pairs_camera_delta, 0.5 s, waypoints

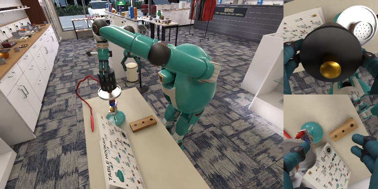R -68 -172 928, 4 82 57, 98 7 -16, 71, tips 0 -45 146, 12 44 146, -12 43 146. L -198 -112 754, -4 82 57, -7 -57 82, 84, tips 0 52 145, 12 -49 147, -12 -49 146. Base. Camera 818, -4 -81 -58

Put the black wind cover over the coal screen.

R: position x=+0 y=+0 z=+0 grip=+1 thumb thumb_x=+0 thumb_y=-1 thumb_z=+0 index index_x=+0 index_y=+1 index_z=+0 middle middle_x=+0 middle_y=+1 middle_z=+0 | L: position x=-12 y=-19 z=+9 rotation rx=-0.1 ry=-1.6 rz=-0.8 grip=-15 thumb thumb_x=+0 thumb_y=-25 thumb_z=-2 index index_x=+0 index_y=+20 index_z=-1 middle middle_x=+0 middle_y=+20 middle_z=-1 | base forward=+0 left=+0 turn_left=+0.0
